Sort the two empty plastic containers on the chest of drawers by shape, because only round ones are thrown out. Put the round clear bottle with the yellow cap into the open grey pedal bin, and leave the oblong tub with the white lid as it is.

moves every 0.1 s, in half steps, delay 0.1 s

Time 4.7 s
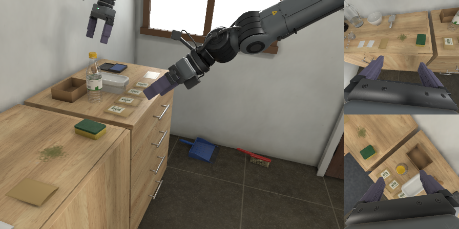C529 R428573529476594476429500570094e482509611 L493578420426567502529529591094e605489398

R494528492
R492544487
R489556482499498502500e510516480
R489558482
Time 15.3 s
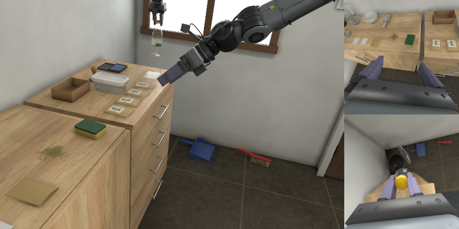C529 R484582684509595530596500471031e480441677 L500578444426567497523529593094e613489430

B498496502
B498495502
B497494502
B496492503
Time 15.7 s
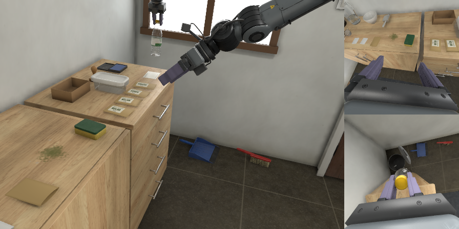C529 R483582685509595530596500471031e480441678 L501578446426567497522529593094e614489432

B496491503
B496491503
B496491504
B496491504
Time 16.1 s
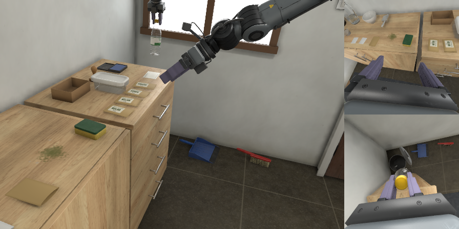C529 R482582689508595530596500472031e478441682 L501578449426567496521529593094e614489436

B496491504
B496492503
B496492503
B497492503
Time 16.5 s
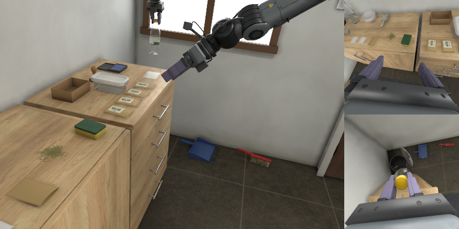C529 R480582692508595530596500473031e477441685 L503578453426567495520529594094e616489441

B497493503
B497495502
B498496501
B499497501
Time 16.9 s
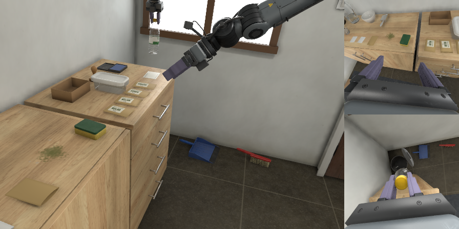C529 R479582694508595530597500474031e475441687 L503578456426567495520529594094e616489445

hold
hold
B499499500
B498497501
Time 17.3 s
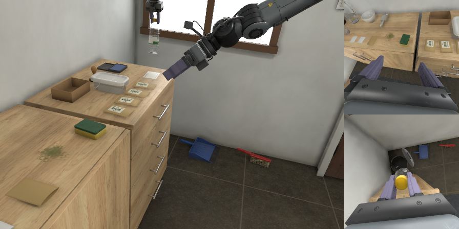C529 R479582695508595530597500474031e475441688 L503578456426567495520529594094e616489446

B498495502
B498494502
B497494502
B496493503
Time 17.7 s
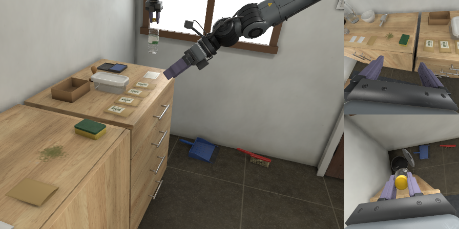C529 R478582697507595530597501474031e474441690 L503578458426567494519529594094e617489448

B496492504
B496491503
B496491503
B496491504
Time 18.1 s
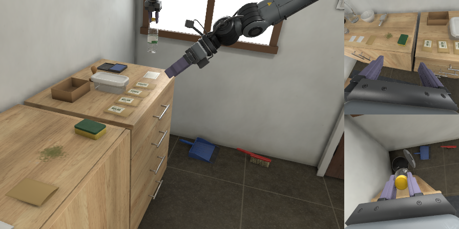C529 R476582700507595530597500475031e473441693 L504578462426567494518529594094e618489452

B496491504
B496491503
B496492503
B497493503
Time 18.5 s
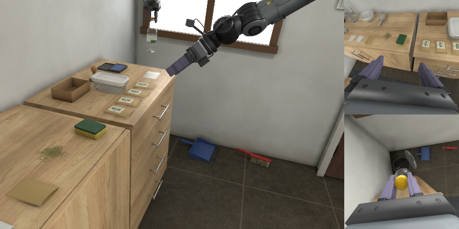C529 R475582703507595530597500476031e471441696 L505578465427567493517529594094e619489457

B497494502
B497494502
B498496502
B499498501
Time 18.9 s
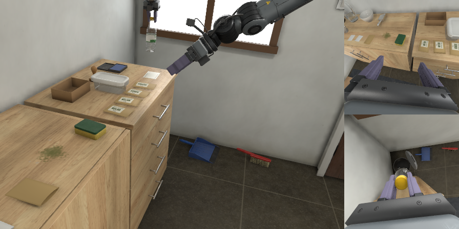C529 R473582706507595530597500477031e470441698 L506578468427567492516529594094e619489461

hold
B500499500
B499498501
B498497501
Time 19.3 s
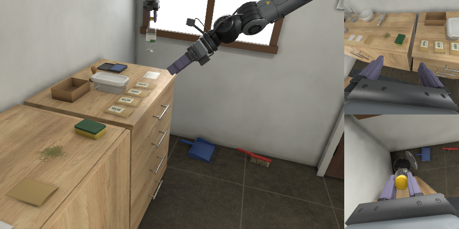C529 R473582706507595530597500477031e470441699 L506578468427567492516529594094e619489462

B498495502
B498494502
B497493502
B496492503
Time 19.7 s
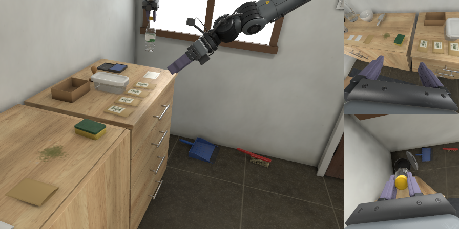C529 R472582708506595530598501478031e469441701 L506578470427567492516529594094e620489464

B496492504
B496491503
B496491503
B496491504
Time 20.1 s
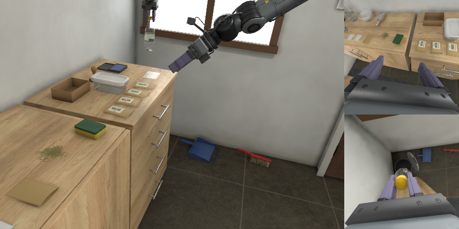C529 R470582711506595530598500479031e467441704 L507578474427567491515529595094e620489468

B496491504
B496491503
B496492503
B497493503
